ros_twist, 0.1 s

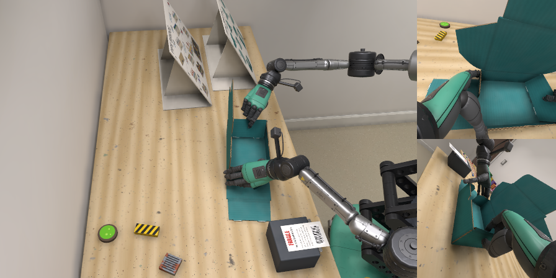R 663 -55 59, 26 30 -92, 16 93 34, 1, tips 12 36 121, 17 58 124, 7 45 63, -10 43 56, -22 41 51. L 634 132 57, 11 -70 -71, -88 -40 25, 96, tips -12 27 110, 19 -130 110, 5 -132 118, -16 -136 106, -28 -104 102. Base. Camera 607 917 1001, 14 -67 -73, -97 -23 2

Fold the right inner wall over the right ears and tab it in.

right_twist: {linear: {x: 0.000, y: -0.001, z: -0.037}, angular: {x: 0.05, y: -0.03, z: 0.02}}
right_gripper: {position: 0.000}
right_thumb: {thumb_x: 0.000, thumb_y: 0.000, thumb_z: 0.000}
right_index: {index_x: 0.000, index_y: 0.000, index_z: 0.000}
right_middle: {middle_x: 0.000, middle_y: 0.000, middle_z: 0.000}
right_ring: {ring_x: 0.000, ring_y: 0.000, ring_z: 0.000}
right_little: {little_x: 0.000, little_y: 0.000, little_z: 0.000}
left_twist: {linear: {x: 0.000, y: 0.000, z: 0.000}, angular: {x: 0.00, y: 0.00, z: 0.00}}
left_gripper: {position: 0.096}
left_thumb: {thumb_x: 0.000, thumb_y: 0.000, thumb_z: 0.000}
left_index: {index_x: 0.000, index_y: 0.000, index_z: 0.000}
left_middle: {middle_x: 0.000, middle_y: 0.000, middle_z: 0.000}
left_ring: {ring_x: 0.000, ring_y: 0.000, ring_z: 0.000}
left_little: {little_x: 0.000, little_y: 0.000, little_z: 0.000}
cmd_vel: {linear: {x: 0.000, y: 0.000}, angular: {z: 0.00}}
